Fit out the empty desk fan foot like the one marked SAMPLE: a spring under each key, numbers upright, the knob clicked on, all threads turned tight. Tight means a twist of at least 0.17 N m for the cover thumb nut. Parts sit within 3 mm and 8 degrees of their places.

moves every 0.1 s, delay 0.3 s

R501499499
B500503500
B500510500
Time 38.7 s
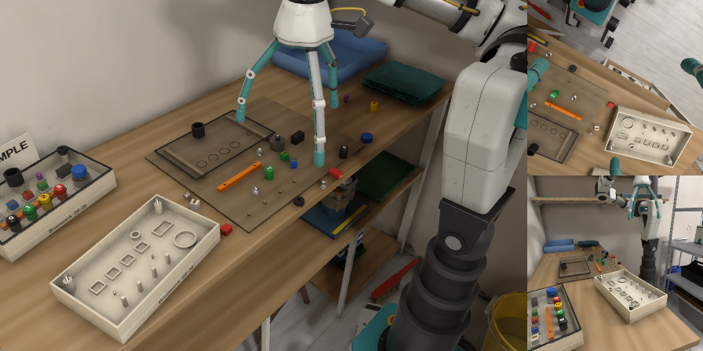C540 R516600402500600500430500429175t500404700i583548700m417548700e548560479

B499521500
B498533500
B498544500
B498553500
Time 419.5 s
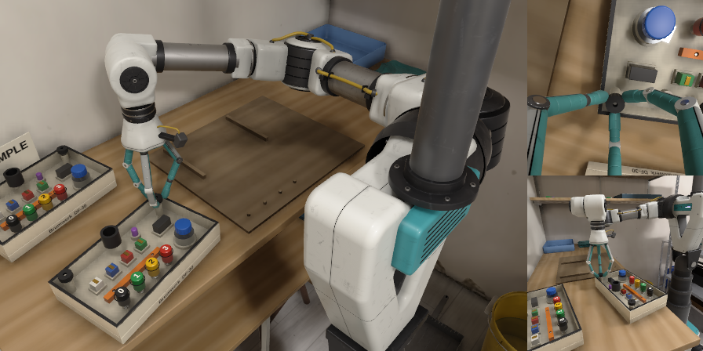C540 R446660424500600500426500432021t500483699i514509700m484507700e524602463

R500499499500425500500i502501500m498501500
R500499499500424500500t500499500
R500499499500424500500i502500500m499501500
R500499499500424500500t500499501
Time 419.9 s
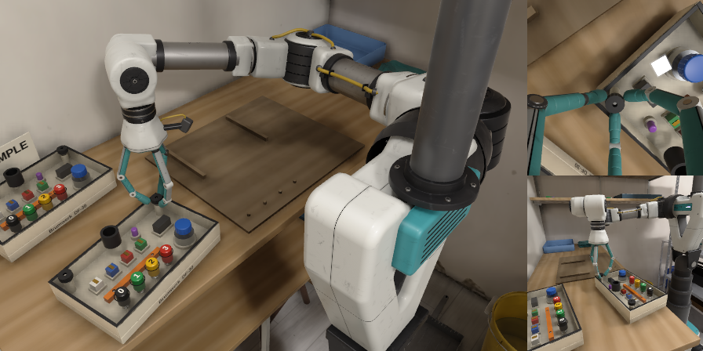C540 R446660424500600500494500400026t500481699i516510700m483510700e525600464

R500499498500425500500
R500499498500425500500t500499500
R500499498500425500500
R500499499500424500500
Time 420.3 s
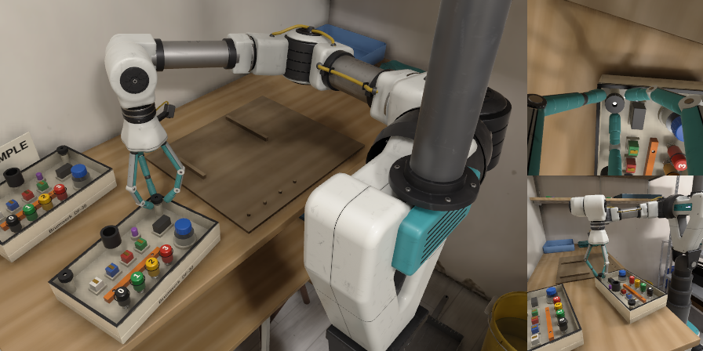C540 R446660424500600500570500428029t500480699i518510700m482510700e525598464

R500499499500424501500
R501499499500424501500
R501499499500425500500
R500498499500425500500
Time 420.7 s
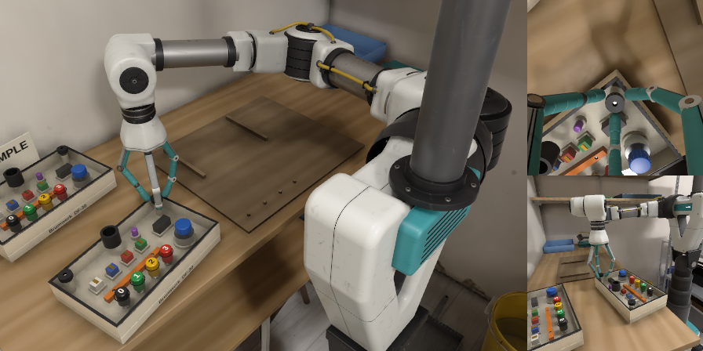C540 R446660424500600500600500503029t500479699i518510700m482510700e525597464

R500499498500425500500
R500499498500424500500
R500499498500424500500
R500499499500424500500
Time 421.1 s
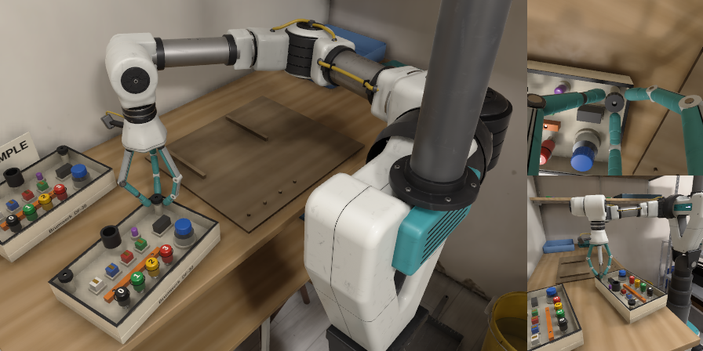C540 R446660424500600500566500576029t500479699i518510700m482510700e525596464

R500499499500425500500
R500499499500425500500
R500499499500425500500
R500499499500424500500
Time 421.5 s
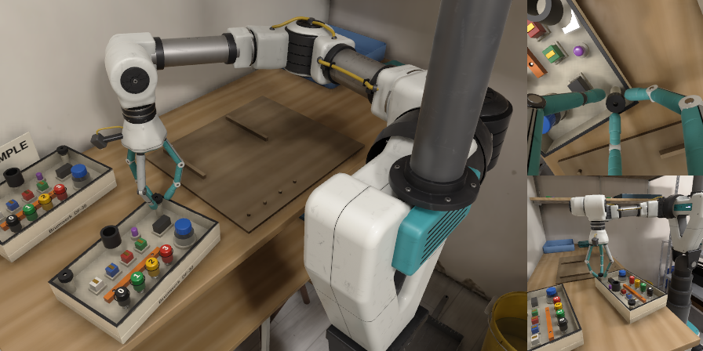C540 R446660424500600500488500599029t500479699i518510700m482510700e525595464

R500499498500424500500
R500498498500424500500
R500499498500429500500
R500499498500448500500
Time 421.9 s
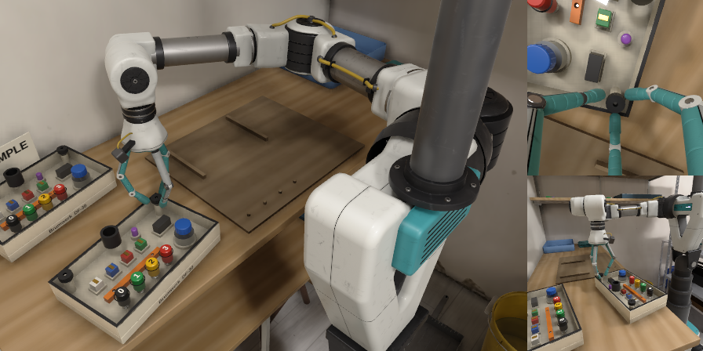C540 R446660424500600500419500559029t500479699i518510700m482510700e525594465

R500499499500470500500
hold
hold
hold
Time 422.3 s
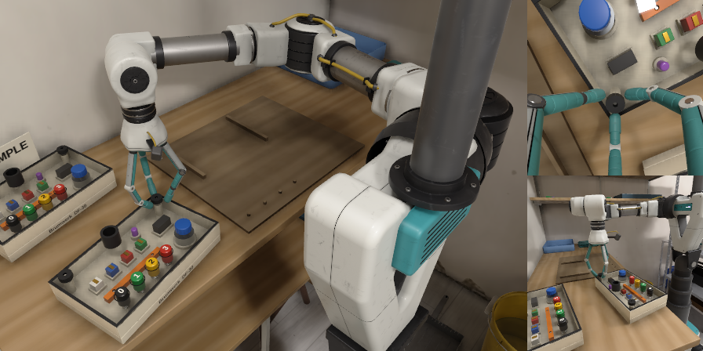C540 R446660424500600500400500491029t500479699i518510700m482510700e525593465

hold
Rt500504500i495497500m505497500
R500499498500501500500
Rt500504501m505497500
R500499498500502500500t500504501i500500499m501500500
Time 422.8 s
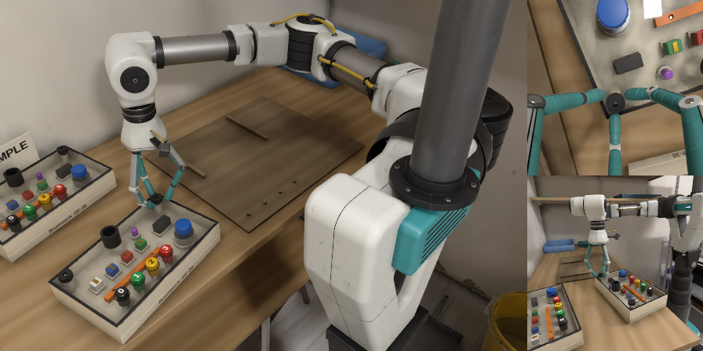C540 R446660424500600500401500485029t500479699i518510700m482510700e525593465

R500499499500504500500t500505500
R500499499501510500500t500503498i495497498m506497498
R500499499501528500500t500507496i487493496m513492495
R500499498500549500500t500512495i481489493m518488492
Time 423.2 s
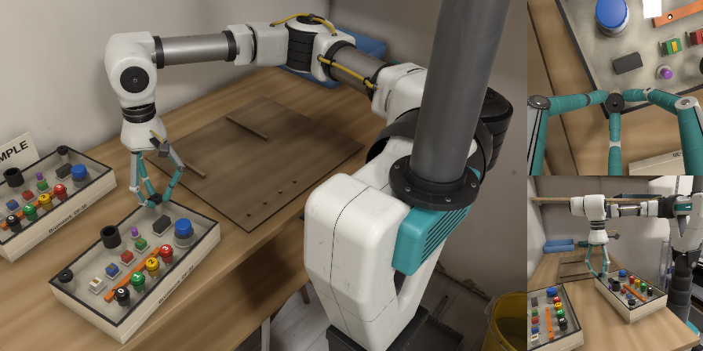C540 R446660424500600500401500486021t500484700i515509700m485509700e525593465

R500498498500564500500t500514495i480490493m518488492
R501498498500572500500m517488493
R501498498500574500500i482491494
R501498498500575500500
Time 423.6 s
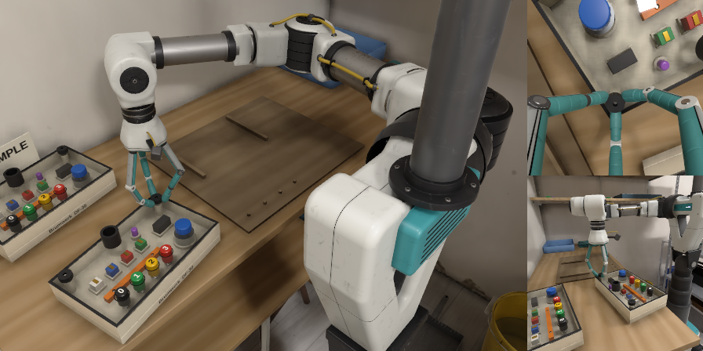C540 R446660424500600500402500519018t500485699i514507699m487508699e525593465

R500498499500575500500t500513496
R500498499500575500500
R500498499500575500500
R500498498500574500500
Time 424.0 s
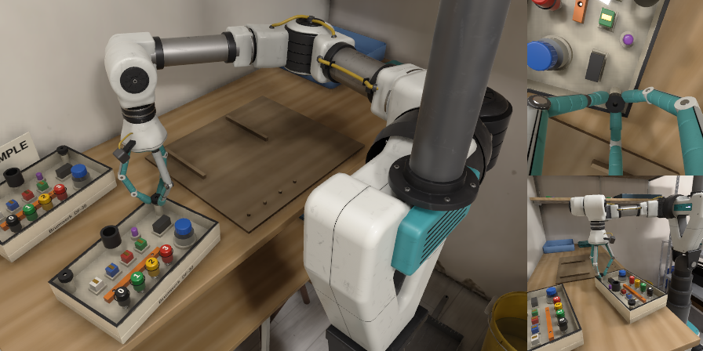C540 R446660424500600500446500584018t500485699i513508699m487509699e525594465

R500498498500574500500
R500498498500575500500i482491493m516487493
R500498498500575500500
R500498498500575500500
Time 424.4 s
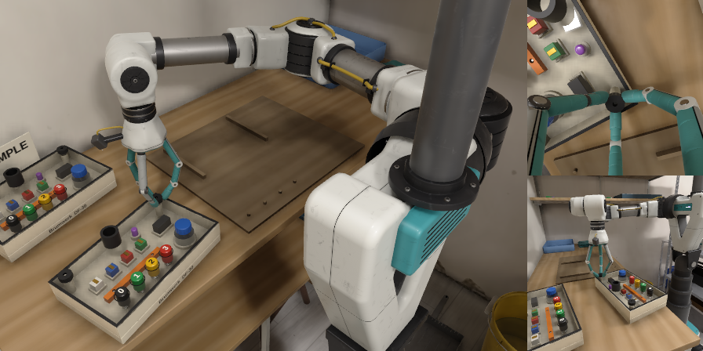C540 R446660424500600500524500597018t500485699i513508699m487508699e525596464

R500498498500575500500
R500498498500575500500
R500498499500575500500
R500498499500575500500
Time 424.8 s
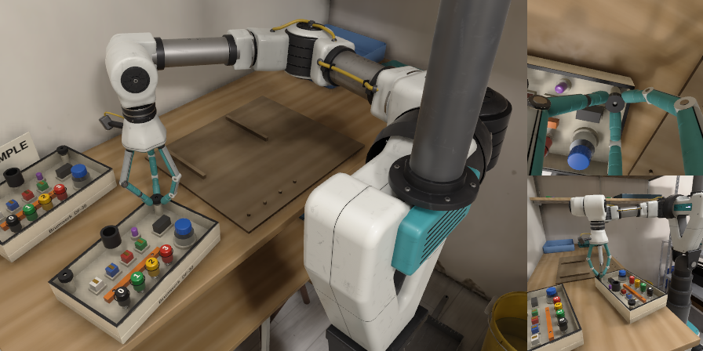C540 R446660424500600500588501548018t500485699i513508699m487508699e525597464

R500498499500575499500
R500498499500575499500
R500498498500575499500
R500498498501575500500
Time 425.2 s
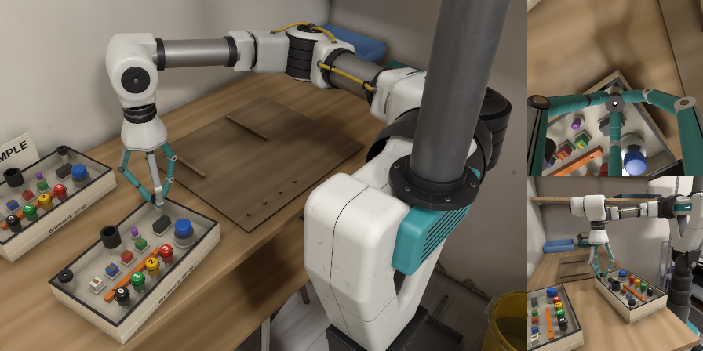C540 R446660424499600500595500469018t500485699i513508699m487508699e525598464

R500498498501575500500
R500498499501574500500
R500498499500574500500
R500498499500575500500
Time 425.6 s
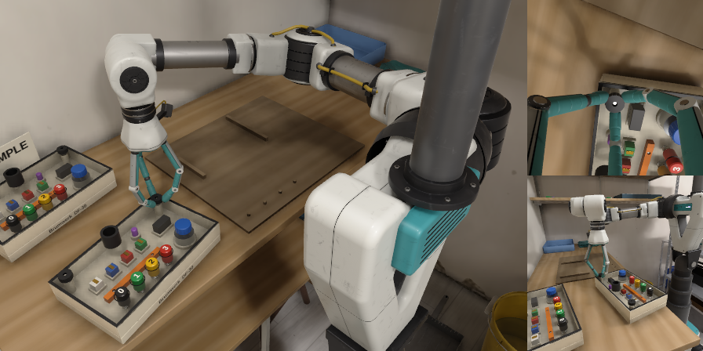C540 R446660424500600500542500409018t500485699i513508699m487508699e525600464

R500498499500575500500
R501498499500571500500
R501498499501552500500
R501498499501530500500i483489493m517487493
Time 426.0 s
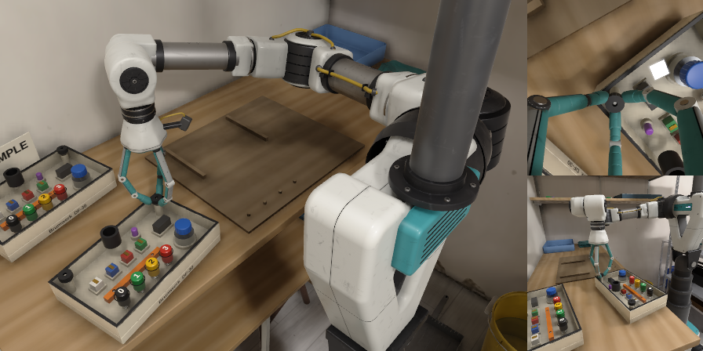C540 R446660424500600500462500407018t500485699i513508699m487508699e525602463

hold
hold
hold
hold
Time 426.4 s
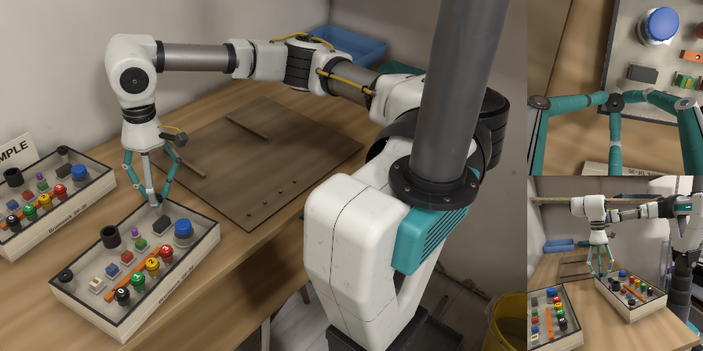C540 R446660424500600500420500441018t500485699i513508699m487508700e524603463

R500498499500499500500t500507498i491495497m509493497
R500499499500495500500t500499500i500500501m500500501
R500499499500476500500i501500500m499500500
R500499499500455500500t500499500i501501500m499501500
R500499499500439500500t500498500i501500499m499501499
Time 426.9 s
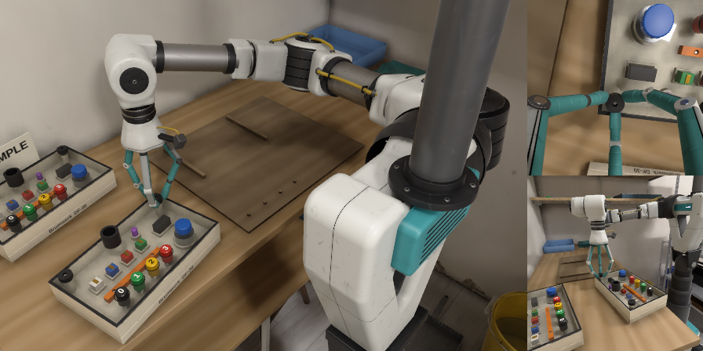C540 R446660424500600500419500441019t500484699i514508700m486508700e525603463

R500499499500431500500t500497500i502501500m498502500
R500499498500429500500i502501500m498501500
R501499498500427500500t500499500i502501500m497501500
R500499498500427500500
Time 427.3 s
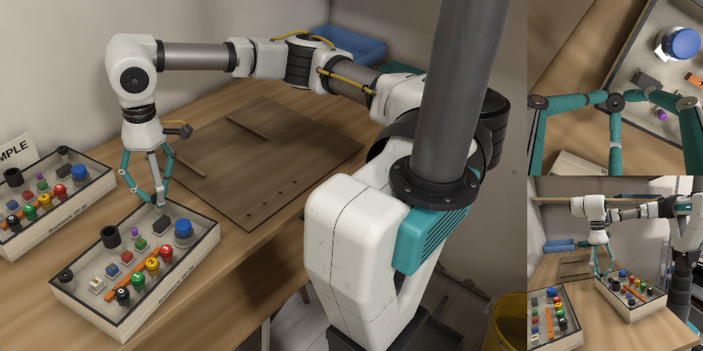C540 R446660424500600500462500407024t500481699i516509700m484509700e525601463

R500499498500427500500t500499500
R500499499500428500500i501500500
R500499498500428500500
R500499499500428500500
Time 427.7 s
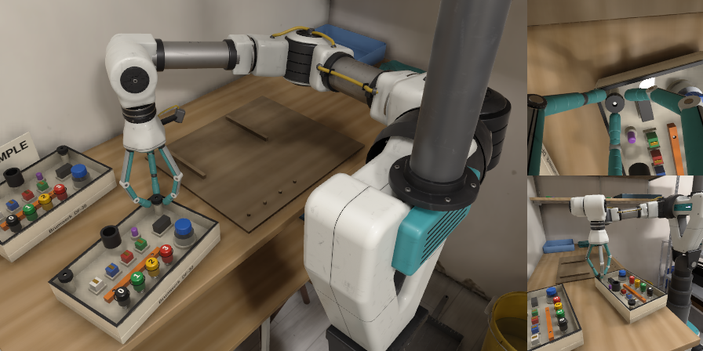C540 R446660424500600500540500408028t500480699i517510700m482510700e525600464

R500499498500427500500
R500499498500427500500
R500499498500427501500
R500499499500427501500
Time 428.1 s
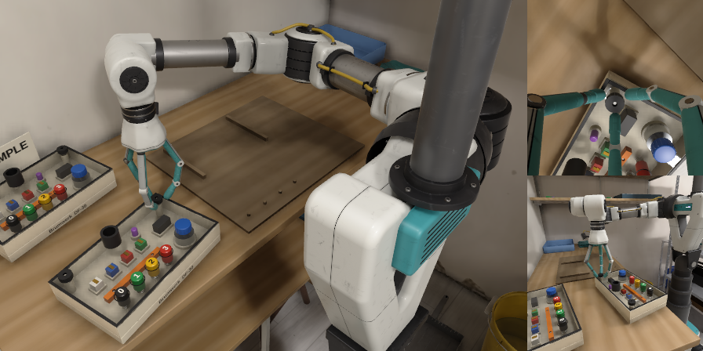C540 R446660424500600500593500464029t500479699i518510700m481510700e525598464

R501499499500428501500
R501499499500428500500
R500499499500428500500
R500499499500427500500
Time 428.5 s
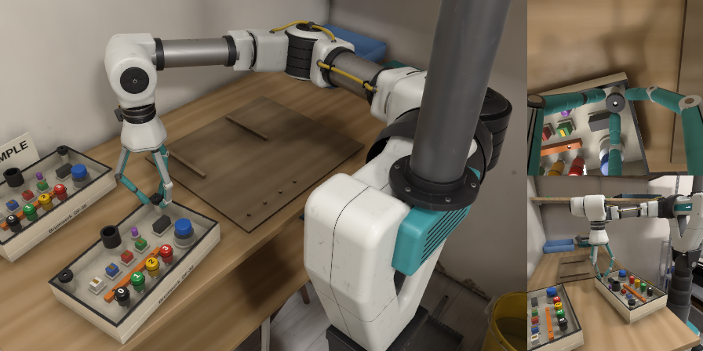C540 R446660424500600500591500542029t500479699i518510700m481510700e525597464

R500499498500427500500
R500499498500427500500
R500499498500427500500m501501500
R500499499500428500500
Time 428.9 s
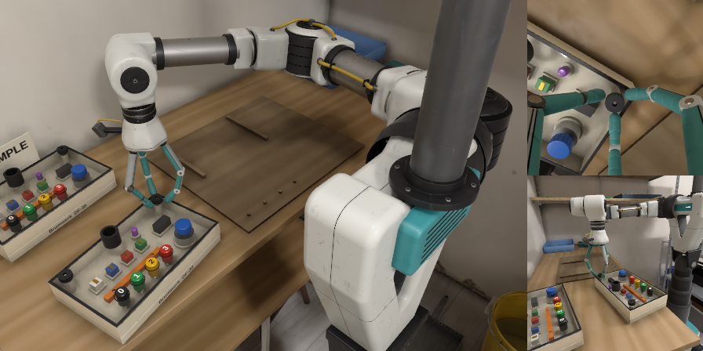C540 R446660424500600500533500594029t500479699i518510700m481510700e525595464

R500499499500431500500
R500499499500450500500
R500499499500471500500
hold
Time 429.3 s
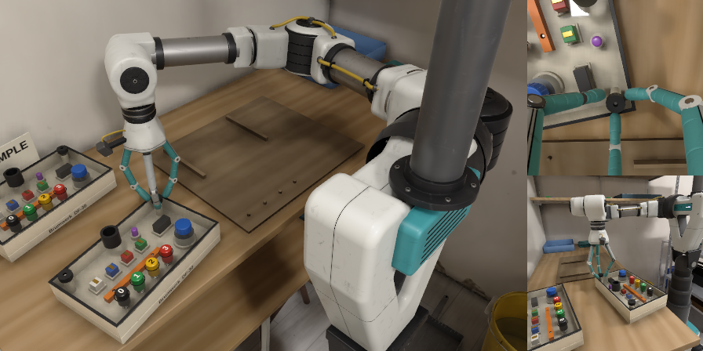C540 R446660424500600500456500590029t500479699i518510700m482511700e525594464

hold
hold
Rm499500499
Rt500504501i495497500m505497500
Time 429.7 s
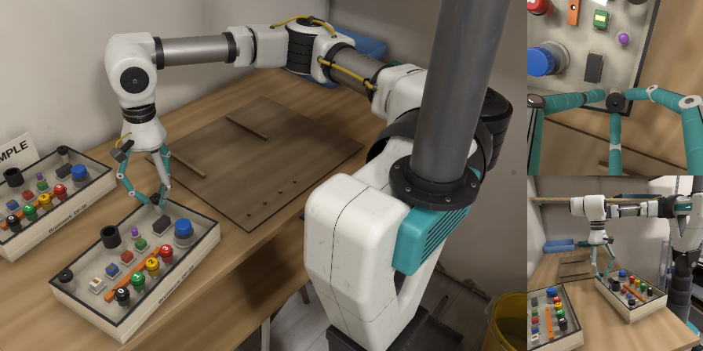C540 R446660424500600500435500576029t500479699i518510700m482511700e525594464

Rm504497500
R500498498500501500500t500505500i495497500
Rt500506500i500500499m505497500
R500498498500503500500t500502499i497499499m502499499
R500499498500506500500t500508497i489493496m510494496
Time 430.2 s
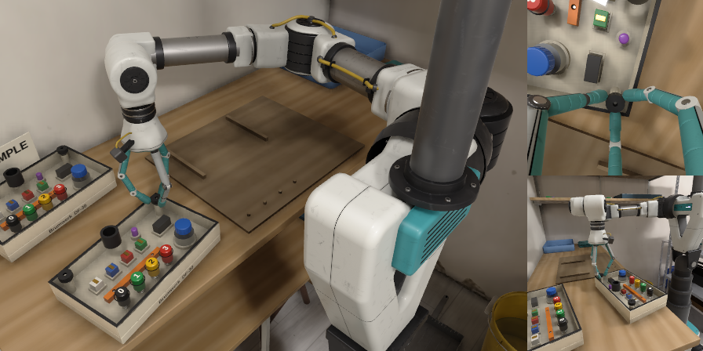C540 R446660424500600500435500576022t500483700i515509700m485508700e525594464

R500499498500518500500t500513495i481489493m516490493
R500499498501537500500m517490493
R500498498501555500500i484490494
R500498498501565500500m515489494
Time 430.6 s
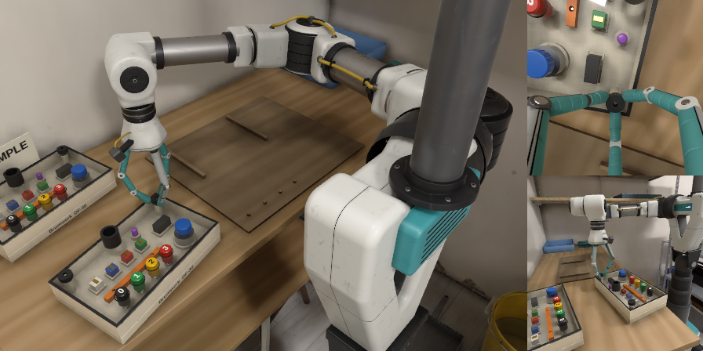C540 R446660424500600499441501581018t500485699i514508699m487509699e525594464

R500498499500569500500
R500498499500571500500i483491494
R500498499500571500500
R500498498500572500500
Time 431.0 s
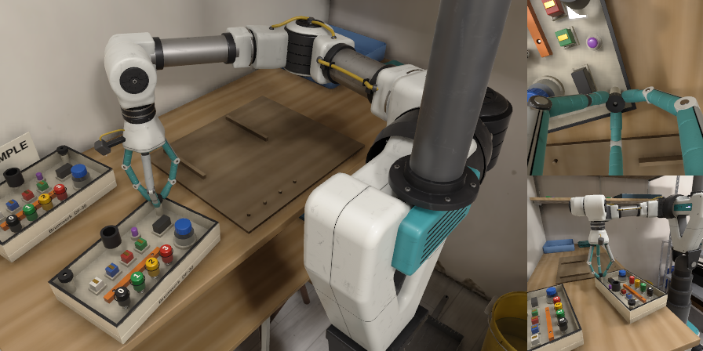C540 R446660424500600500500500600018t500485699i514508699m488509699e525595464

R500498498500571500500
R500498498500571500500
R500498498501571500500
R500498498501571500500
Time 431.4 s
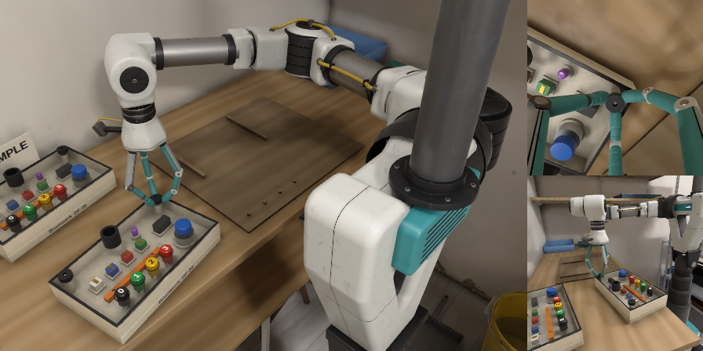C540 R446660424500600500571500571018t500485699i513508700m487508699e525596464

R500498498501572500500
R500498499500572500500
R500498499500572500500m514488494
R500498499500571500500
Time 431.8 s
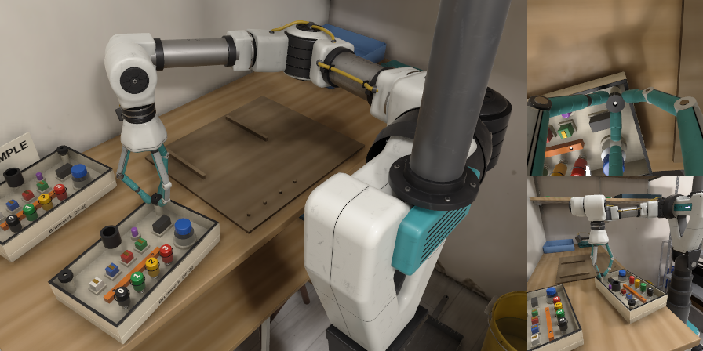C540 R446660424500600500600500501018t500485699i514508700m487508699e525597464

R500498499500571500500
R500498498500571500500
R500498498500560500500
R500498498500539500500
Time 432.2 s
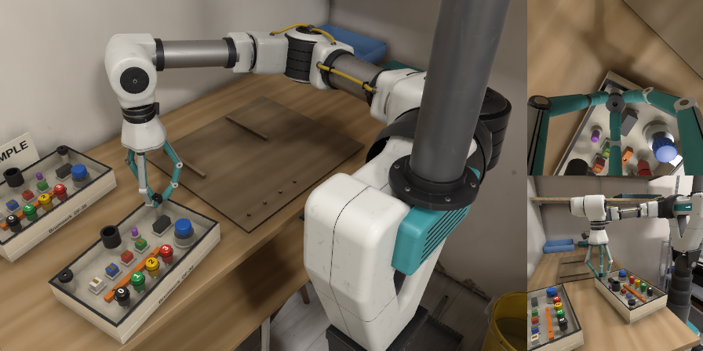C540 R446660424500600500571500430018t500485699i513508700m487508700e525599464

hold
Rt500514495i482492493m515487493
Rt500515495i479491492m517485492
Rt500517494i477490491m519484491
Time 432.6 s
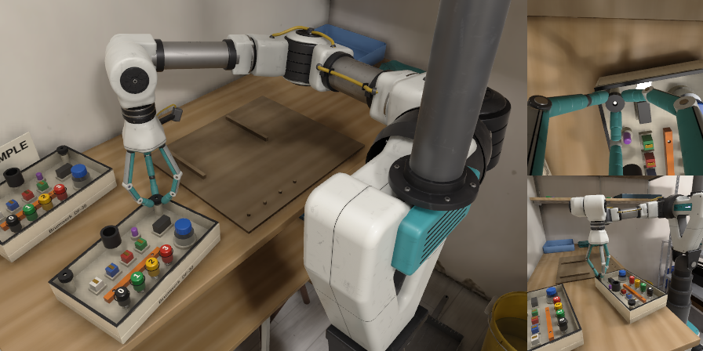C540 R446660424500600500527500404018t500485699i514507700m488508699e525600464

R501498499501502500500t500518494i476489490m520483490
R501498499501508500500t500518493m519483490
R501498499501515500500
R500498499500520500500
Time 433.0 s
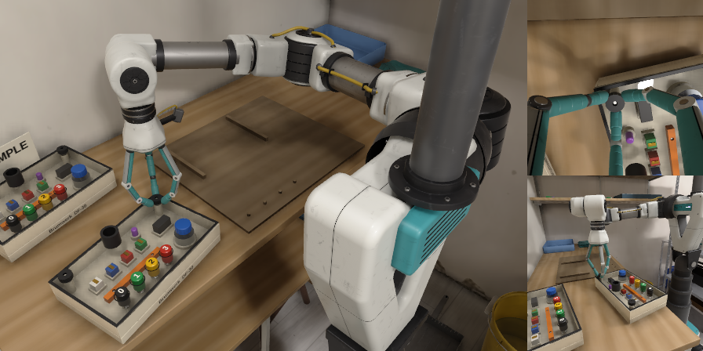C540 R446660424500600500525500403017t500485699i514507700m488508699e525600464

R500498499500521500500
R501498499500516500500
Ri476490490m519481490
R501498499500504500500
